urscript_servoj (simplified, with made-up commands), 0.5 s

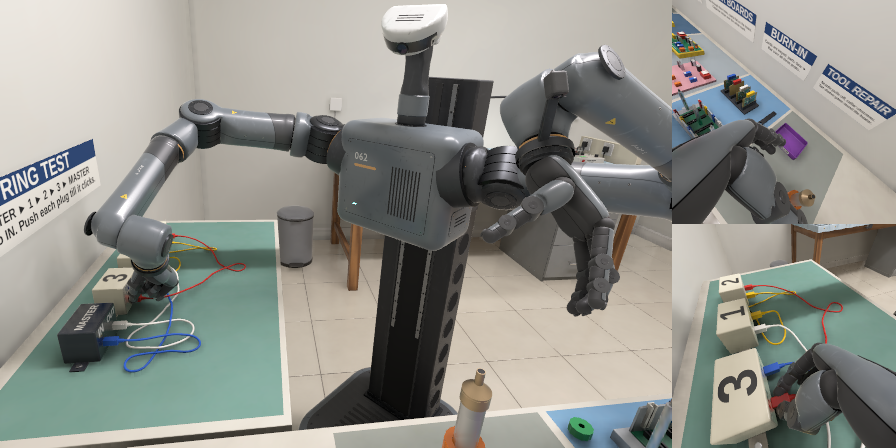R joints 86 61 -103 82 -94 93 39, 534 -337 34, 41 -47 -78, -91 -24 -33, 0, tips 11 40 122, 24 57 125, 6 45 64, -14 43 57. L joints -44 86 79 135 -103 100 -30, 389 375 322, 78 -12 -62, 18 -90 41, 96, tips 17 13 122, 29 -106 123, 6 -107 125, -18 -107 121. Torso joints 542. Base. Camera 828 447 506, -72 -59 -36, -65 76 5
right: servoj([1.4937, 1.0673, -1.7984, 1.4325, -1.6444, 1.6264, 0.6758])
right: rq_move(255)
right: set_thumb([0.011, 0.040, 0.122])
right: set_index([0.024, 0.057, 0.125])
right: set_middle([0.006, 0.045, 0.064])
right: set_ring([-0.014, 0.043, 0.057])
left: servoj([-0.7739, 1.4959, 1.3830, 2.3526, -1.7938, 1.7445, -0.5164])
left: rq_move(0)
left: set_thumb([0.017, 0.013, 0.122])
left: set_index([0.029, -0.106, 0.123])
left: set_middle([0.006, -0.107, 0.125])
left: set_ring([-0.018, -0.107, 0.121])
set_torso([0.542])
set_base([0.000, 0.000, 0.0000])

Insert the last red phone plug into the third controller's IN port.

right: servoj([1.5077, 1.0440, -1.8217, 1.4387, -1.6894, 1.6497, 0.5980])
right: set_thumb([0.022, 0.072, 0.105])
right: set_index([0.021, 0.021, 0.102])
right: set_middle([0.006, 0.045, 0.063])
right: set_ring([-0.013, 0.043, 0.057])
left: servoj([-0.7746, 1.4983, 1.3807, 2.3515, -1.7949, 1.7431, -0.5152])
